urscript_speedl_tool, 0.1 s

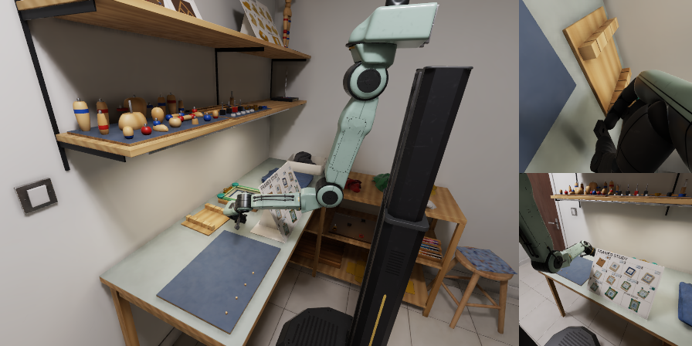R -90 692 1055, 31 81 50, -85 0 52, 4, tips 22 39 129, 24 70 131, 8 53 77, -13 50 68. Base. Camera 741, 1 38 93, 100 -3 0

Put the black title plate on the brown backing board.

speedl(in_tool([0.098, -0.032, -0.199, -0.05, 1.18, 0.03]), a=5)
rq_move(255)
set_thumb([0.000, 0.018, -0.009])
set_index([0.003, -0.020, -0.010])
set_middle([0.000, 0.000, 0.000])
set_ring([0.000, 0.000, 0.000])
set_base([0.000, 0.000, 0.00])
